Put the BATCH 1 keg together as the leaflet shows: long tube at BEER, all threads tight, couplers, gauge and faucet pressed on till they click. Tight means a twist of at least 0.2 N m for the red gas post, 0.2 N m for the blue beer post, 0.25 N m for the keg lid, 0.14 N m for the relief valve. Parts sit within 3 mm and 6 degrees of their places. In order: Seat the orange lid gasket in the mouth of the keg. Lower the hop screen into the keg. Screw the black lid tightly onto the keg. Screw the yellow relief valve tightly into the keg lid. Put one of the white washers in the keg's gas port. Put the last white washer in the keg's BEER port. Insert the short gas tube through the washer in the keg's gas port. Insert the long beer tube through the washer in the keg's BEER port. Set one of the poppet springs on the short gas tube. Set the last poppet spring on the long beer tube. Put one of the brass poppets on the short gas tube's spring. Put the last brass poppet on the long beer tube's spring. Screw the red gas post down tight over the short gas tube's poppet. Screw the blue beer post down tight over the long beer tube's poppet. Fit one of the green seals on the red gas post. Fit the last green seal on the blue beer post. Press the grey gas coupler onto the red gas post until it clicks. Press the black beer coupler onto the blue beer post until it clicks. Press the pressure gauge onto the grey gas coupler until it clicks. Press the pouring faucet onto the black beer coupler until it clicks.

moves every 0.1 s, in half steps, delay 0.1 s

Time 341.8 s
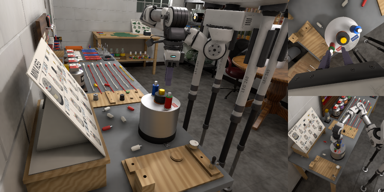C526 R527567421500600500505500600034e513514510

R457502600e533524606
R457514600e539530604
R457520600e544536600
R457524600e548540596
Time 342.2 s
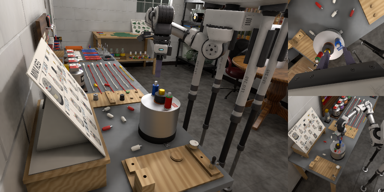C526 R518569441500600499505501600042e520520532

R459528599e553540589
R459532596e557538581
R459536596e560540575
R458538595e560538567
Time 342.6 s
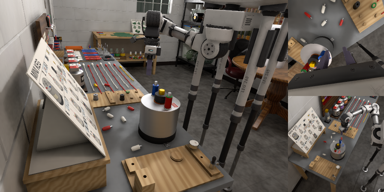C526 R510575462500600500505500600042e532529549

R459540593e561538561
R461542592e560540554
R461546592e559536547
R459550591e557534541
